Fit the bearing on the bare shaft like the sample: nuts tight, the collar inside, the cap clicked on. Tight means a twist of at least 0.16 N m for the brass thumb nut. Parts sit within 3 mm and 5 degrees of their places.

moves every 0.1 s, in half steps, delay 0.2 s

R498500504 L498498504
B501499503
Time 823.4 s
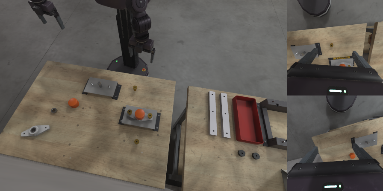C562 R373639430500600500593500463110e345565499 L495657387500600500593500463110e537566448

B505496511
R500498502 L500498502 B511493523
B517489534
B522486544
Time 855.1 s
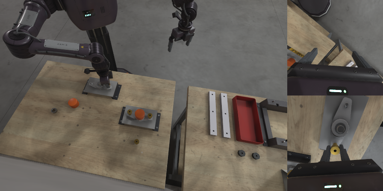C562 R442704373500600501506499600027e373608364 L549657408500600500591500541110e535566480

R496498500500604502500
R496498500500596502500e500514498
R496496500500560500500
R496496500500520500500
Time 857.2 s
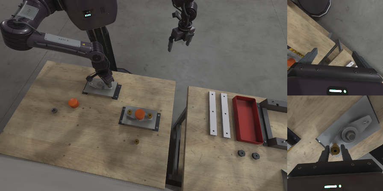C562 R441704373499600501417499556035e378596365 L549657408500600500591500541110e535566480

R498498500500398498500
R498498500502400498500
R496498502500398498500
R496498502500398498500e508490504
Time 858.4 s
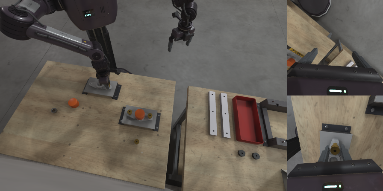C562 R442704373500600501519501402035e383588368 L549657408500600500591500541110e535566480

R498500500500398498500e502502500
R496500502500398498500e502502500
R496498502502406498480
R498498500500434500500
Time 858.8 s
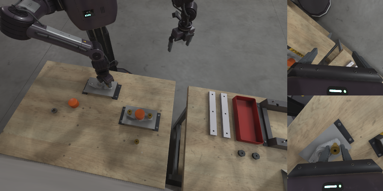C562 R442704373500600501583501445035e382588368 L549657408500600500591500541110e535566480

R498498500500472500500
R498498502500530500500
R496500502500580502500
R496500502500600502500
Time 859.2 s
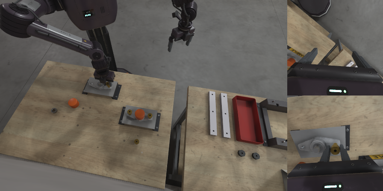C562 R442704373500600501597500478027e383587368 L549657408500600500591500541110e535566480

R496498502500602502500
R496498500500604502500
R496498500500604502500
R496498500500602502500e492524494
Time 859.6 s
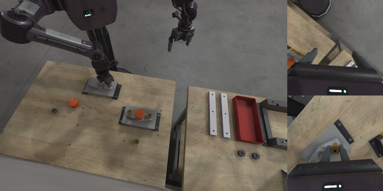C562 R442704373500600501556501417027e379594366 L549657408500600500591500541110e535566480

R496498500500602502500
R496498500500604502500
R496498500500604502500
R498498500500604500500e496522498
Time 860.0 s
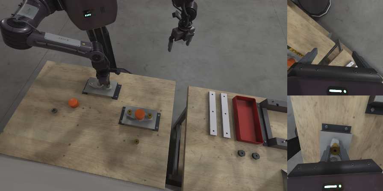C562 R442704373500600501489501401027e377598365 L549657408500600500591500541110e535566480

R498498500500602500500
R498498500500602502500
R496498500500604502500
R496498500498604502500
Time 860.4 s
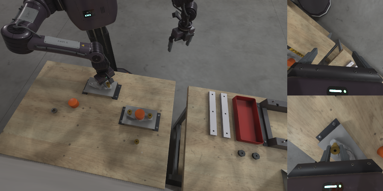C562 R442704373500600501415501447027e375605364 L549657408500600500591500541110e535566480

R496498500498604502500e500510498
R496498498500604502500e506494500 Le500496492
R496498498500604502500
R496498500498604502500e506500500 Le498502492
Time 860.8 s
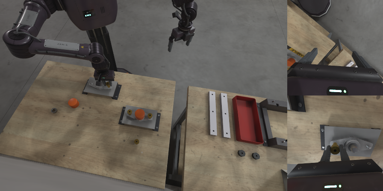C562 R442704373500600501403500524027e373608364 L549657408500600500591500541110e535565480

R496498500500602504500e510492500
R494498500500602504500
R494498500500602504500e506498500
R494498500500604502500e508492502
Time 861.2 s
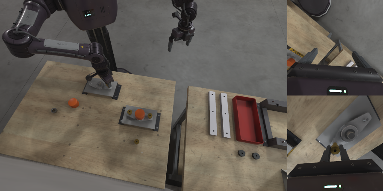C562 R442704373501600501450500586027e373609364 L549657408500600500591500541110e535565480

R494498500500604502500
R494498500502602502500e506498500 Le502500492
R494498500502602502500
R494498502502604502500e502512500 Le500500490
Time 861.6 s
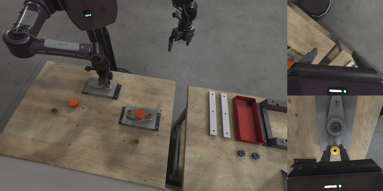C562 R442704373501600501527499596027e373608364 L549657408500600500591500541110e535566480

R494498502502596502500
R494498502502558502500
hold
R496498502500502500500
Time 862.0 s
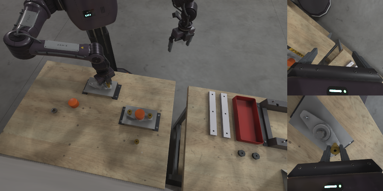C562 R442704373500600501584499554027e372611364 L549658408500600500591500541110e535566480

hold
hold
R496498502500500500515
R496500502500492500508
R496500502500454500500
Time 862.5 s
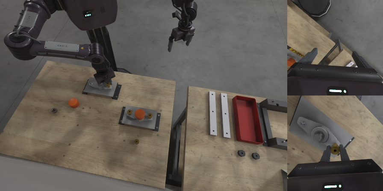C562 R442704373500600501586499551027e372611364 L549657408500600500591500541110e535566480

R496500502500416500500e512478499
R496500502500400500500
R498498502500396498500
R498498502502396498500
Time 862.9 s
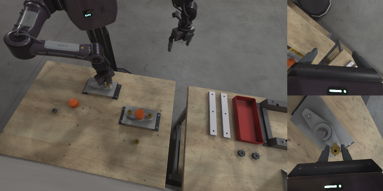C562 R441704373500600501557500582038e374608364 L549657408500600500591500541110e535565480

R498498502500398500500e514476501
R498498502500398498500
R498498500500398498500
R496498500500400498500e510474504
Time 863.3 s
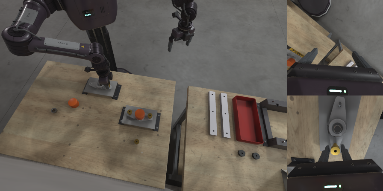C562 R442704373499600501481499598035e375603364 L549657408500600500591500541110e535565480

R496500502500400498500
R498498502500398498500
R498498502500398500500e518474505
R498498500500398498500
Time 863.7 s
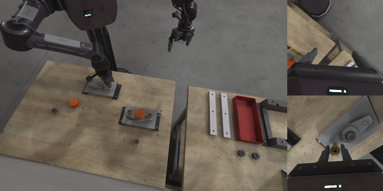C562 R441704373500600501417499556035e377598365 L549657408500600500591500541110e535566480

R498498502500398498500
R498500502500398498500e520474509
R496500502500398498500
R496498500500398498500
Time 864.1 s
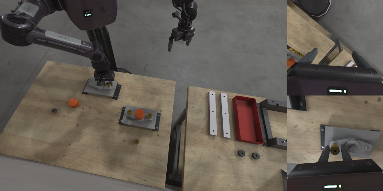C562 R442704373500600501402500480035e381591367 L549657408500600500591500541110e535566480

R498498500500400498500e510494504
R498498502500400500500e502506498
R496500502500398500500e502506498
R496500500502398498500e502502500
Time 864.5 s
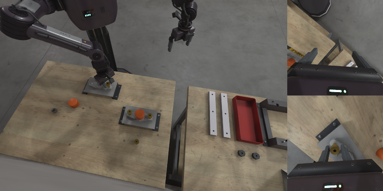C562 R442704373500600501445501417035e383589367 L549657408500600500591500541110e535566480

R498498500502398498500e504496502
R498498500500398498500e502502500
R498498502500398498500e502502500
R496500502500398498500e502502500
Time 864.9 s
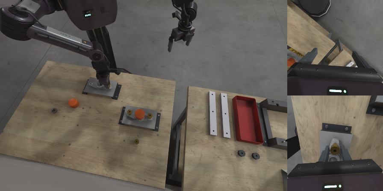C562 R441704373500600501521501402035e383589368 L549657408500600500591500541110e535566480

R498498500500398498500e504500500
R498498502500400498500
R498500502500404498481
R496500502500432500500
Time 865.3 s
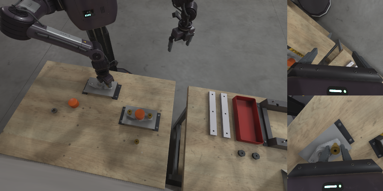C562 R442704373500600501578501438035e383588368 L549657408500600500591500541110e535565480

R498498500500472500500
R498498500500530500500
R496498500500580500500
R496500502500600500500
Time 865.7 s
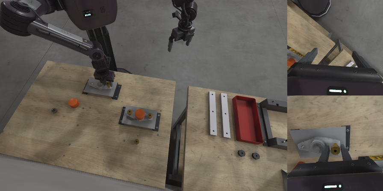C562 R442704373500600501598500479034e384586369 L549657408500600500591500541110e535565480

R496500502500604502500
R496500502500604502500e492526492
R496500502500604502500
R496500500500604502500
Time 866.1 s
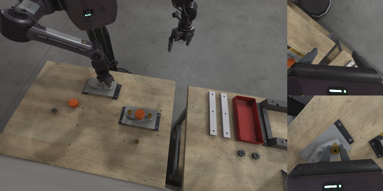C562 R442704373500600501557501417027e380592366 L549657408500600500591500541110e535565480

R496500500500602502500
R496500500500604502500
R496498500500604502500
R496498500500602500500e496522498
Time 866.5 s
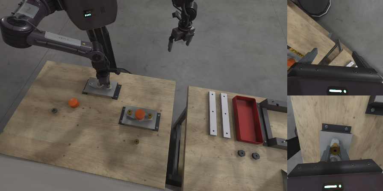C562 R442704373500600501480501402027e377599365 L549657408500600500591500541110e535565480

R496498500500604500500
R496498500500604502500
R496498500500604502500
R496498500500604502500
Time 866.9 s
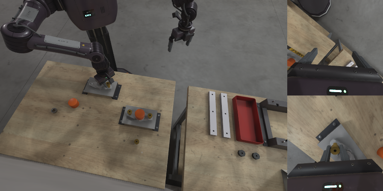C562 R442704373500600501415501447027e375604364 L549657408500600500591500541110e535566480

R496498500500602502500e500518500 Le500500490
R496498500498604502500
R496498500498604502500e504500500
R496498500500604502500
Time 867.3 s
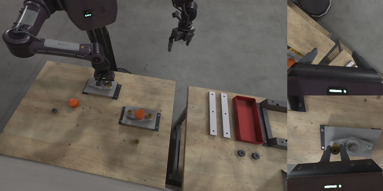C562 R442704373500600501403500524027e373609364 L549657408500600500591500541110e535566480

R496498500500604502500e508496500 Le498500492
R496498500500604502500e508492500 Le498504492
R496498500500604502500
R496498500500602502500e506498500 Le500500494
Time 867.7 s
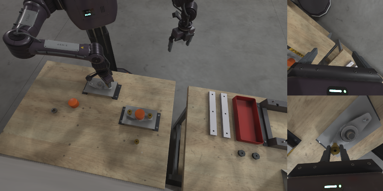C562 R442704373500600501450500587027e373608364 L549658408500600500591500541110e535565480

R496498500502602502500e506492500
R496498500502604502500e502504500
R496498500500604502500e504500500
R496498500500604502500e504502500
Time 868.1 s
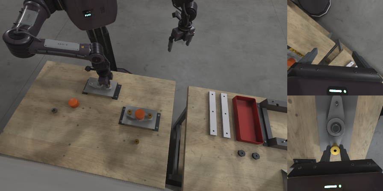C562 R442704373500600501527499596027e373609364 L549657408500600500591500541110e535565480

R496498500500596502500
R496498500500560500500
hold
hold
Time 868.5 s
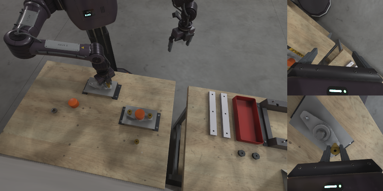C562 R442704373499600501585500553027e373610364 L549657408500600500591500541110e535565480

R496498500500500500500
hold
R496498500500498500514
R496498500500498500508
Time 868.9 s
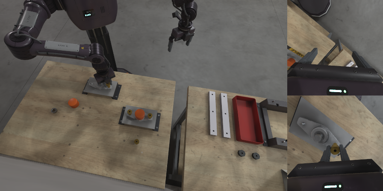C562 R442704373500600501587500550027e373611364 L549657408500600500591500541110e535565480

R496500500500492500500
R498500502500454498500e506488500
R498500504500414498500
R498498502500396498500
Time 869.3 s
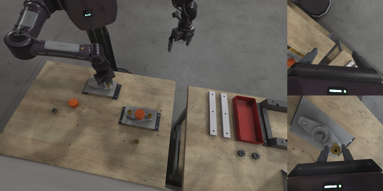C562 R441705373500600501578499562041e373609364 L549657408500600500591500541110e535566480

R500498502500394498500e512476501
R498498502500396498500
R498498502500394498500e516474503
R498498500500394498500
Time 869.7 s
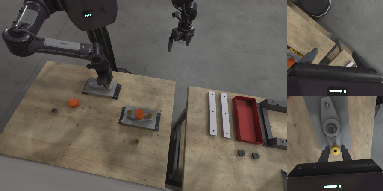C562 R442705373500600501509499600035e375605364 L549658408500600500591500541110e535566480

R496498500500396498500
R496500502500396500500e514476503
R498500502500394500500
R498498500500394498500e514472505
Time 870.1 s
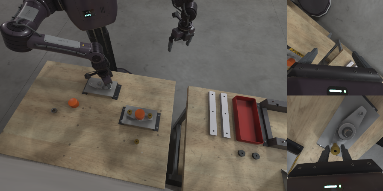C562 R441705373500600501434499575035e377599365 L549657408500600500591500541110e535565480

R498498500500396498500
R498498502500396498500
R496498502500394498500e518472509
R496498502500394498500
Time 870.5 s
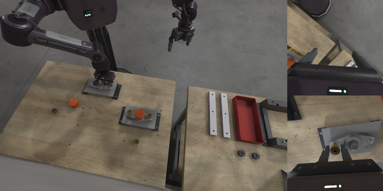C562 R442705373499600501400499503035e380593366 L549657408500600500591500541110e535565480

R498498500500396498500e508490504
R498500502502396498500
R496500500502394498500e502502500
R498498500500394498500e502504500
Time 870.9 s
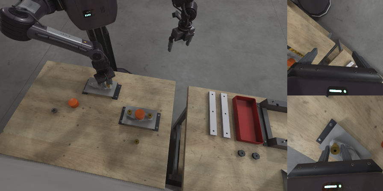C562 R442705373500600501429501429035e383589368 L549657408500600500591500541110e535565480

R498498502500396498500e504504500
R496498502500396498500e502500500
R496500500500394498500e502502500
R498500500500394498500e500506498
